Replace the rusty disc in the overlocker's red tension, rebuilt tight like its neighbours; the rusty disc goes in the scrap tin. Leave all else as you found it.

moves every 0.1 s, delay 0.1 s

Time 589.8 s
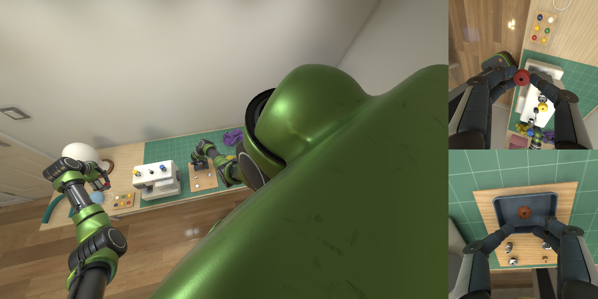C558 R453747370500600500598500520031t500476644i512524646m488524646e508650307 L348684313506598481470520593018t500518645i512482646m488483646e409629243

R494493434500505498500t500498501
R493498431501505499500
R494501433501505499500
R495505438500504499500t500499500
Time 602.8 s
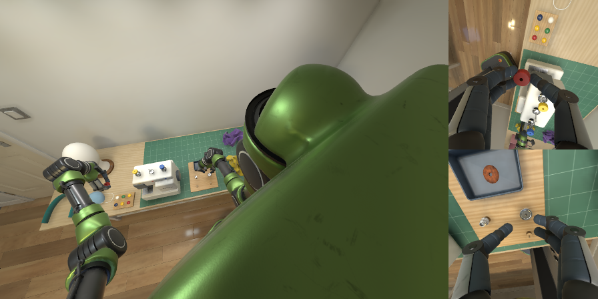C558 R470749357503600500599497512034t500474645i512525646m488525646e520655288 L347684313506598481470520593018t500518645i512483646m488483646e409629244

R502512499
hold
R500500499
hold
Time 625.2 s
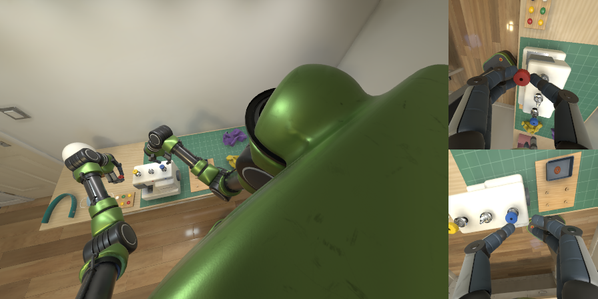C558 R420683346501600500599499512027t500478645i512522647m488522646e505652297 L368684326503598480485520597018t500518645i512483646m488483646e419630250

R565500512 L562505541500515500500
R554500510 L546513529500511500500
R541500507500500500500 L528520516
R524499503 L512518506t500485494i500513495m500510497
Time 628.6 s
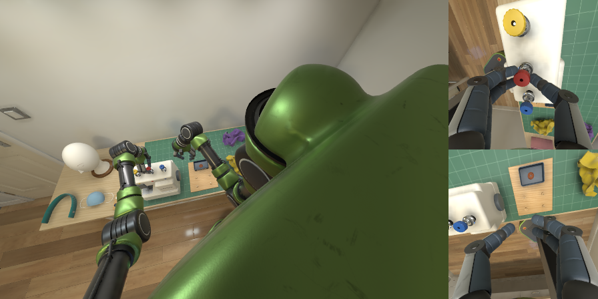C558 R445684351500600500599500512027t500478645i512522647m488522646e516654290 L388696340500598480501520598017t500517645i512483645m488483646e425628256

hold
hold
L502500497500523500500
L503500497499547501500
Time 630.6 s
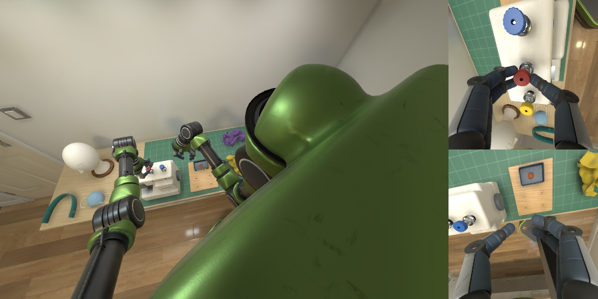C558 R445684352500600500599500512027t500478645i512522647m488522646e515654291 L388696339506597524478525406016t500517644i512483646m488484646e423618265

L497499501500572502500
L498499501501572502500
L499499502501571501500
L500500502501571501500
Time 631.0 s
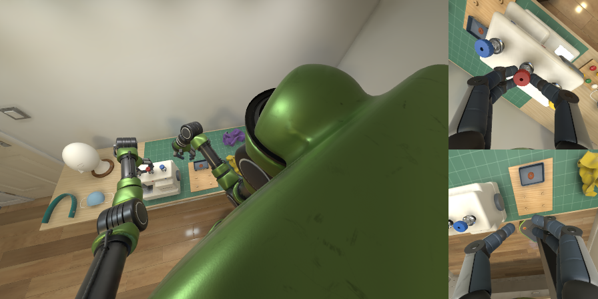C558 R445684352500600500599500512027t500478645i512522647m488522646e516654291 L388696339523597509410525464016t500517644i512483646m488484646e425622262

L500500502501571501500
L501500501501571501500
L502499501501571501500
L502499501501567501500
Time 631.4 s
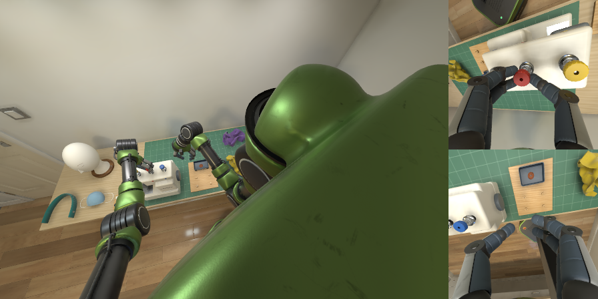C558 R445684351500600500599500512027t500478645i512522647m488522646e516654291 L388696340522597489413524543016t500517644i512483646m488484646e426624260

L501500500501547501500
L501500499501525501500
hold
Lt500484494i500516493m500514494
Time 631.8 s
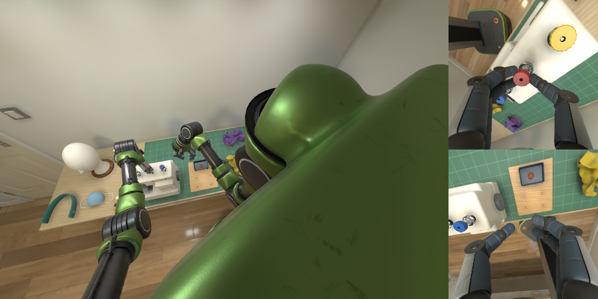C558 R445684352500600500599500512027t500478645i512522647m488522646e516654291 L388696340516597484431523568016t500517644i512483646m488484646e426626259

L500499498500500499500t500488496i500512495m500510496
hold
hold
hold
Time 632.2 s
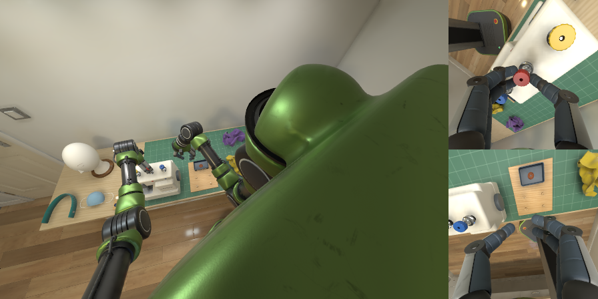C558 R445684351500600500599500512027t500478645i512522647m488522646e516654291 L388696340517597484431524568017t500517644i512483646m488483646e426626258

Lt500494498i500506498m500506498
L500499498499499500500t500499500i500501500m500501500
Lt500501500i500499500m500498500
L500499498500495500500t500503500i500497500m500497500
L500499497500477500500t500504500i500496500m500496500
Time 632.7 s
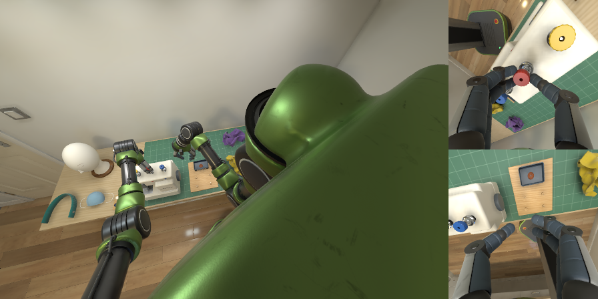C558 R445684351500600500599500512027t500478645i512522647m488522646e516654291 L388696340517597483430524567020t500518644i512481646m488482646e426625259

L499499496500456499500t500504500
L499498496500441500500
L499498496500435500500m500498500
L500499496500433500500t500502501i500498500m500498500
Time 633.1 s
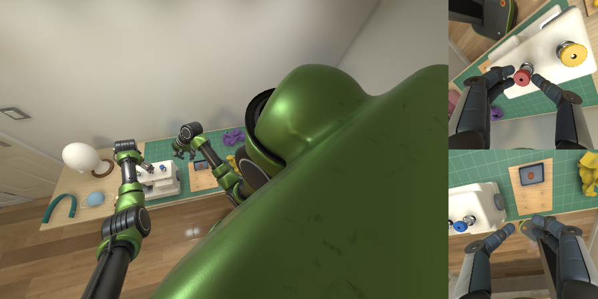C558 R445684351500600500599500512027t500478645i512522647m488522646e516654291 L388696339524597496404525516028t500523644i512478646m488478646e426624260

L500499496500433500500t500502501m500498500
L500499496499433500500t500502501m500498500
L501499496499433500500
L501499496499433500500t500501500
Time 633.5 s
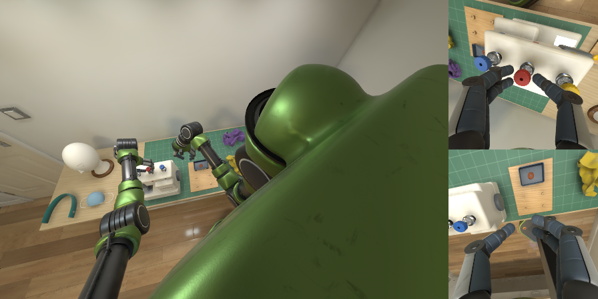C558 R445684351500600500599500512027t500478645i512522647m488522646e516654291 L388696339520597515422525443032t500525645i512476646m488476647e425621262

L502498496499433500500t500501500
L502498496499433500500
L503499496499433500500
L502498497500433500500
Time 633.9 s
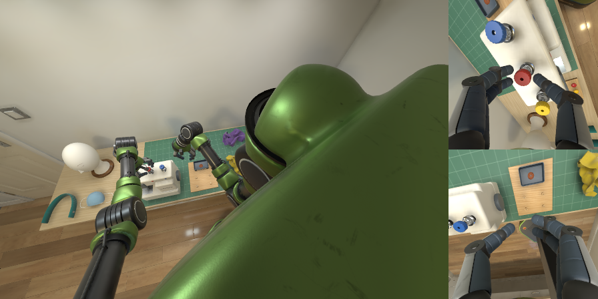C558 R445684351500600500599500512027t500478645i512522647m488522646e516654291 L388696339503597524486525404033t500525645i512476646m488476647e423618265

L503499497500432500500
L502499498500432499500
L503499498499433499500
L502498499499433499500
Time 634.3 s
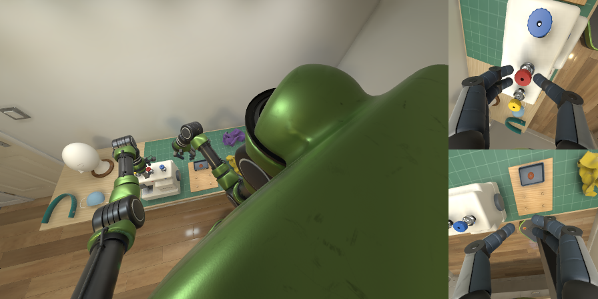C558 R445684351500600500599500512027t500478645i512522647m488522646e516654291 L389696339485597520560525424033t500525645i512476646m488476647e422617265

L503499500500433499500
L502499500500433500500
L502499500500433500500
L501498500500433499500
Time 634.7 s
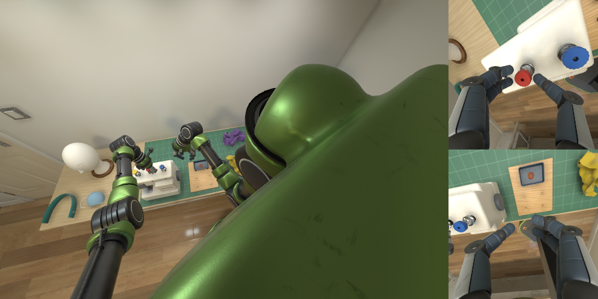C558 R445684351500600500599500512027t500478645i512522647m488522646e516654290 L389696339475597502596525489033t500525645i512476646m488476647e422619263

L500498500501433499500
L500499500501433499500
L500500500500433500500
L499499500500433500500
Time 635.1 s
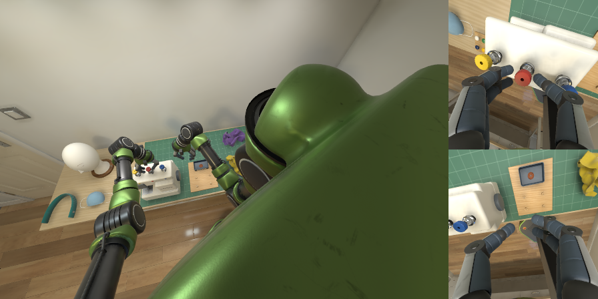C558 R445684351500600500599500512027t500478645i512522647m488522646e516654291 L389696340480597486581524553033t500525645i512476646m488476647e423623260

L499499500500433500500
L498499500501433500500
L499499500501436500500
L500499500501455500500
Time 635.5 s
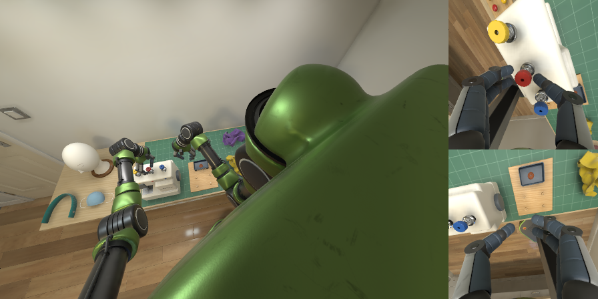C558 R445684351500600500599500512027t500478645i512522647m488522646e516654291 L388696340495597476518525595033t500525645i512476646m488476647e424625259

L500499500501476500500
hold
hold
L501499498
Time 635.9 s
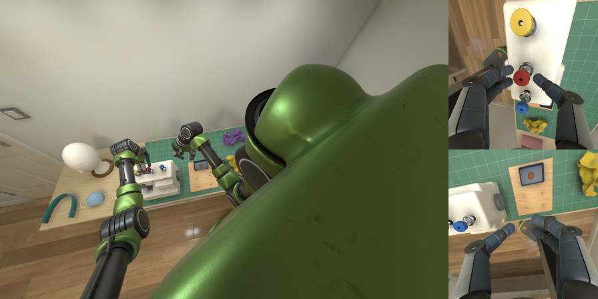C558 R445684351500600500599500512027t500478645i512522647m488522646e516654291 L388696340503597476489524596033t500525645i512476646m488476647e425626258

hold
Lt500495500i500504500m500505500
L501499498
L501499498500501500500t500495500i500504500m500505500
Lt500495500i500504500m500505500
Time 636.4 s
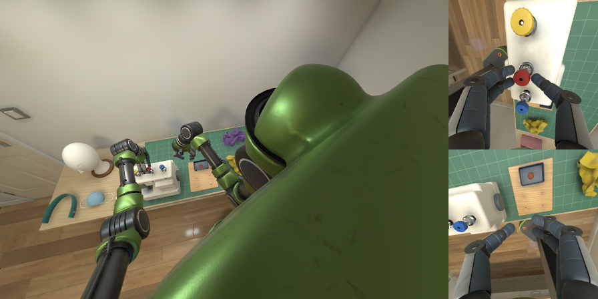C558 R445684351500600500599500512027t500478645i512522647m488522646e516654291 L388696340503597476489524596024t500521645i512480646m488480647e425626258

L501499498500501500500t500496500i500504500m500505500
L501499498500501500500t500501500i500504500
L501499498500513500500t500492497i500505498m500506498
L502499497500534500500t500483493i500511496m500512495
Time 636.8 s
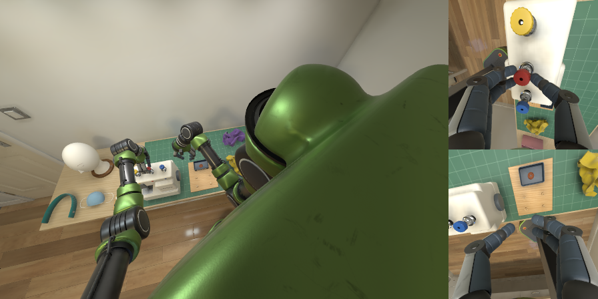C558 R445684351500600500599500512027t500478645i512522647m488522646e516654291 L388696340501597476497524597020t500520645i512482646m488483647e425626258

L502499497500553500500t500477490i500515494m500515494
L503499497500563500500t500478490m500514494
L502499496501566500500t500477490i500516494m500515494
L502499495501567500500t500478490
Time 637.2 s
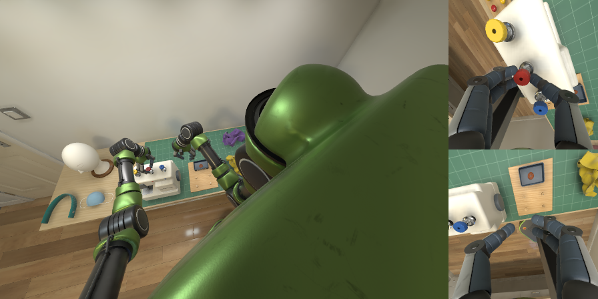C558 R445684351500600500599500512027t500478645i512522647m488522646e516654290 L389696339484597481562525574017t500518644i512483646m488484646e424624259

L501498495501567500500
L500498495500568500500
L500498495500568499500
L499498495499568500500
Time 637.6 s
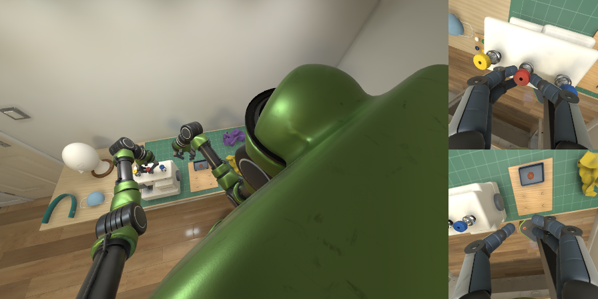C558 R445684351500600500599500512027t500478645i512522647m488522646e516654290 L389696339476597496595525517017t500517644i512483646m488484646e423622261

L498498495499567500500
L498498496500567500500
L497498496500567500500
L497498496500567500500
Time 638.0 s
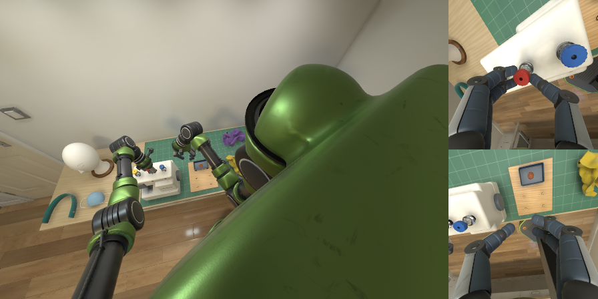C558 R445684352500600500599500512027t500478645i512522647m488522646e515654291 L389696339481597515579524444017t500517644i512483646m488484646e422618264

L497498497500567501500
L497498498500568501500
L496498498500568501500
L497498499500568501500
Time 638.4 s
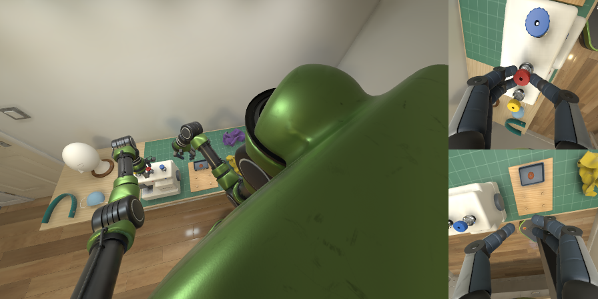C558 R445684352500600500599500512027t500478645i512522647m488522646e516654291 L388696339500597525505525403017t500517644i512482646m488484646e423618265

L497498500500568502500
L497499500500568502500
L498499501500568502500
L498498501501567501500
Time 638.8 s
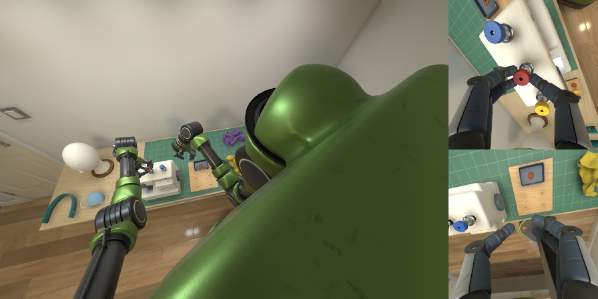C558 R445684352500600500599500512027t500478645i512522647m488522646e516654291 L388696339515597519442525423017t500517644i512482646m488484646e424619264

L499498501501567501500
L499499501501568501500
L500498501501568501500t500479491i500517493m500516494
L501498501501568501500
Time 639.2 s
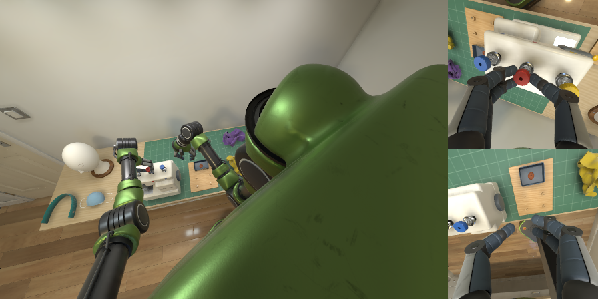C558 R445684351500600500599500512027t500478645i512522647m488522646e516654290 L388696339525597500403525497017t500517644i512483646m488484646e426623261

L502499501501568501500
L502499501501568501500
L502498500502555501500
L501498499502534500500
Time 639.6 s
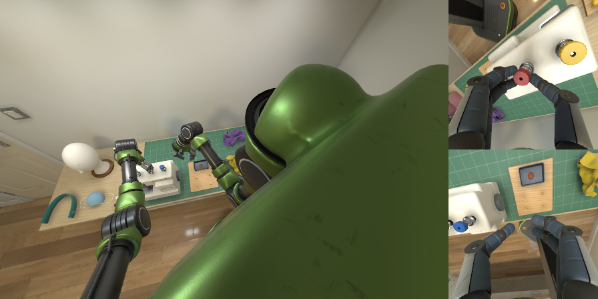C558 R445684351500600500599500512027t500478645i512522647m488522646e516654290 L388696339519597484423525558017t500517644i512483646m488484646e426625259

hold
hold
hold
hold
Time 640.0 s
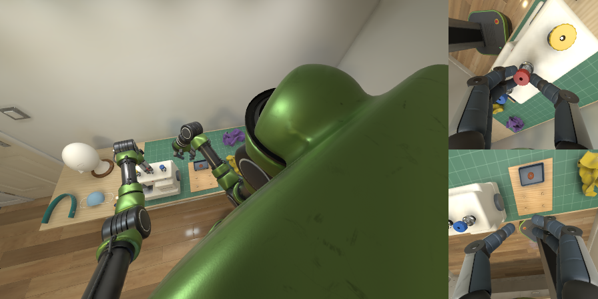C558 R445684351500600500599500512027t500478645i512522647m488522646e516654290 L388696340518597483431524568017t500517644i512483646m488484646e426626258

Lt500484494i500513495m500512495
L500499498500499501500t500495499i500505499m500504499
Lt500501500i500499500m500499500
L499499498500495500500t500502500i500498500m500498500
L499499497500477500500t500503500i500497500m500497500
L498499496500456500500t500503500i500496500m500496500
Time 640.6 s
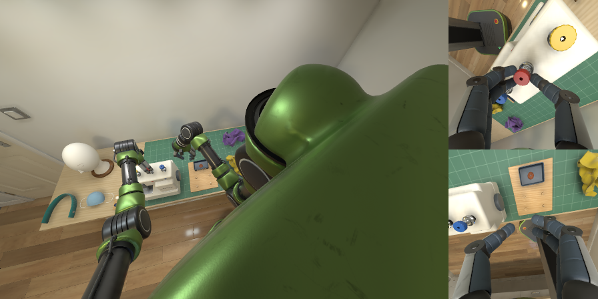C558 R445684351500600500599500512027t500478645i512522647m488522646e516654291 L388696340518597484428524565022t500520645i512481646m488482646e425625259

L499499496500441500500t500505500i500495500m500493500
L499499496500435500500i500497500m500495500
L500499496500433500500i500498500
L500499495500433500500
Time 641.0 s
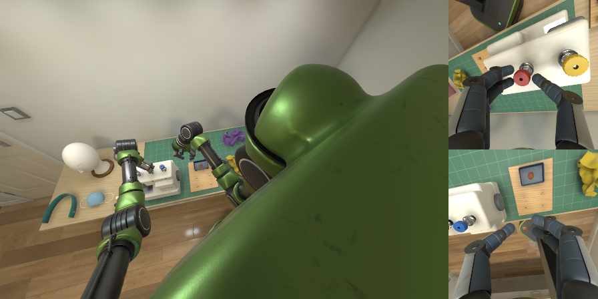C558 R445684351500600500599500512027t500478645i512522647m488522646e516654291 L388696339524597498403525506032t500525645i512476646m488476647e426624261

L500498496500433501500
L501499496500433500500t500500501
L501499496499433500500
L502499496499433500500
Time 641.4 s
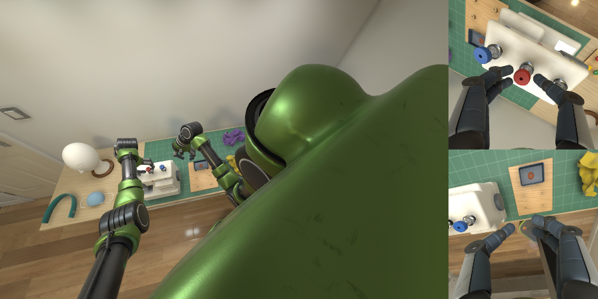C558 R445684351500600500599500512027t500478645i512522647m488522646e516654291 L388696339518597517428525435033t500526645i512476646m488476647e425621263

L502498496499433500500
L503499496500433500500
L502498497500433500500
L503499497500433500500
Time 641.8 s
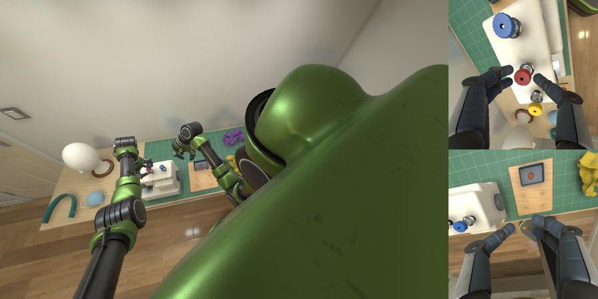C558 R445684351500600500599500512027t500478645i512522647m488522646e516654290 L388696339500597525496525403033t500525646i512476646m488476647e423618265

L503498498500432499500
L503499498500432499500
L502499499500433499500
L502499500500433499500
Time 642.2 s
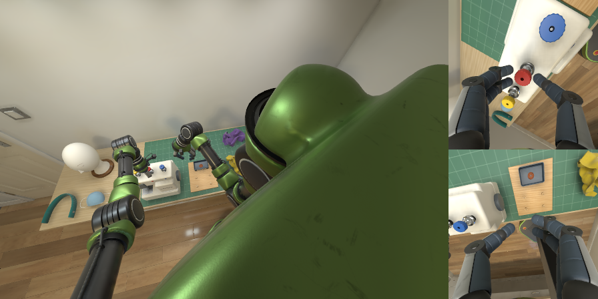C558 R445684351500600500599500512027t500478645i512522647m488522646e516654290 L389696339481597516573525437033t500525646i512476646m488476647e422618264

L502498500500433499500
L502498500500433500500
L501499500500433500500
L500499500501433500500
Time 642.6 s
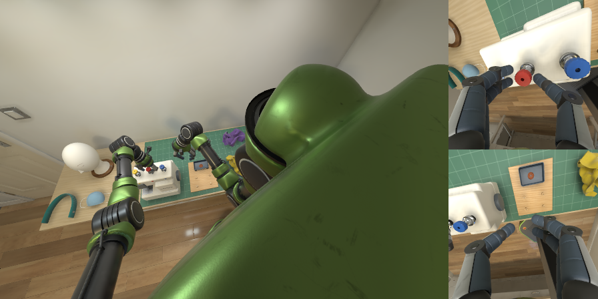C558 R445684351500600500599500512027t500478645i512522647m488522646e516654290 L389696339475597497596525508033t500525646i512476646m488476647e422620262

L500499500501433499500
L500499500501433499500
L499499501501433499500
L499499500500433500500
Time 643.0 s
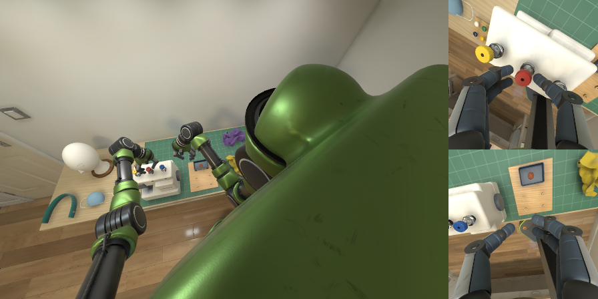C558 R445684351500600500599500512027t500478645i512522647m488522646e516654291 L389696340482597482568525569033t500525646i512476646m488476647e423624260

L498499500500433500500
L499499500501436500500
L500499500501455500500
L501499499501476500500
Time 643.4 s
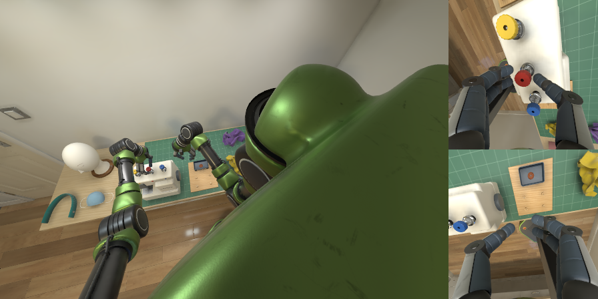C558 R445684351500600500599500512027t500478645i512522647m488522646e516654290 L388696340500597475501525597033t500525646i512476646m488476647e425625258

hold
hold
hold
hold
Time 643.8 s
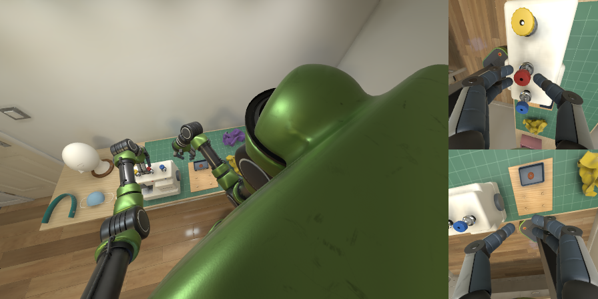C558 R445684351500600500599500512027t500478645i512522647m488522646e516654291 L388696340503597476489524596033t500525646i512476646m488476647e425626258

L500500499500501501500t500494500i500505500m500505500
hold
L501500499500501500500t500494500m500505500
L501499498500501500500t500495500i500505500m500505500
Lt500499499i500502500m500502500
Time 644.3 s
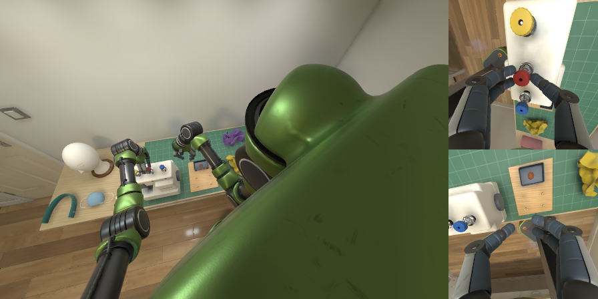C558 R445684351500600500599500512027t500478645i512522647m488522646e516654291 L388696340502597476490524596022t500519646i512481646m488480647e425625258

L501499498500505500500t500491496i500506498m500506498
L502499498500523500500t500483492i500511495m500512495
L502499498500544500500t500479490i500515494m500515494
L503499497500559500500t500478490i500515494m500515494
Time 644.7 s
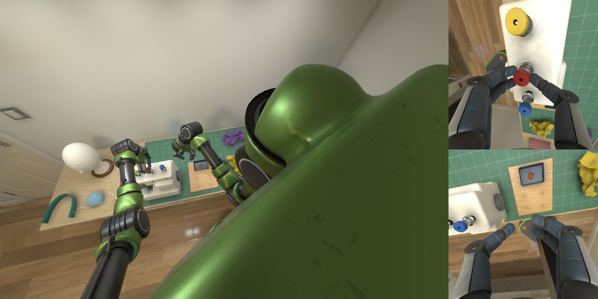C558 R445684351500600500599500512027t500478645i512522647m488522646e516654290 L389697340497597475511525596018t500517644i512483646m488483646e425625258

L503498496500566500500i500515494m500515494
L502498495500567500500
L502498495500568499500
L501498495500568499500
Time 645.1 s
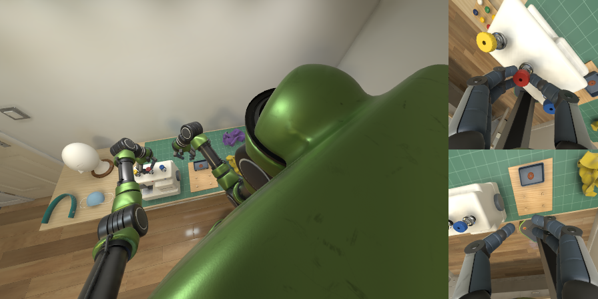C558 R445684351500600500599500512027t500478645i512522647m488522646e516654290 L389697339480597484575526560017t500517644i512483646m488483646e423623260

L500498495500568499500
L499498495500567499500
L499498495500567500500
L498498495500567500500
